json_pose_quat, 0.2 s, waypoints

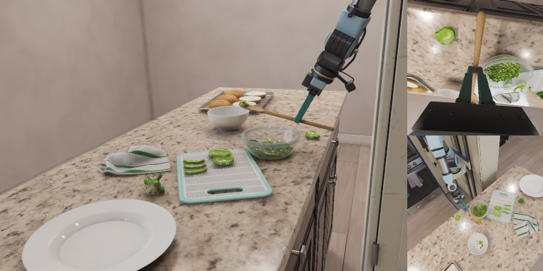R 582 -326 88, 45 -3 -89, -1 100 -4, 10. Camera 386 767 393, 41 -86 -31, -91 -41 -5
{"arm": {"position": [0.582, -0.326, 0.088], "rotation": [0.231, -0.011, 0.973, -0.018], "gripper": 0.010}}

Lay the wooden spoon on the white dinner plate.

{"arm": {"position": [0.613, -0.340, 0.087], "rotation": [0.231, 0.044, 0.971, -0.035], "gripper": 0.000}}
